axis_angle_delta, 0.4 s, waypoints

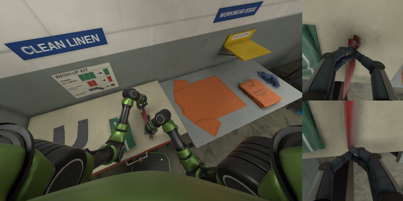R 302 1 999, 1 0 -100, 38 -92 0, 0, tips 0 -10 144, 12 2 146, -12 1 146. L 518 80 984, -1 0 -100, 38 -93 0, 0, tips 0 8 145, 12 -6 146, -12 -6 146. Base. Camera 102 1 1746, 53 0 -84, 1 -100 0

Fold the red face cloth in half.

right position: 1.6 -3.6 -2.8; rotation: 0.89 0.46 -0.04 4.2; thumb: 0.0 2.0 -1.0; index: 0.0 -1.7 -0.9; middle: 0.0 -1.7 -1.0
left position: 1.5 -3.6 -2.0; rotation: 0.94 0.33 0.01 3.8; thumb: 0.0 -2.2 -1.3; index: 0.0 1.7 -0.9; middle: 0.0 1.7 -0.8
base: 0.0 0.0 0.0
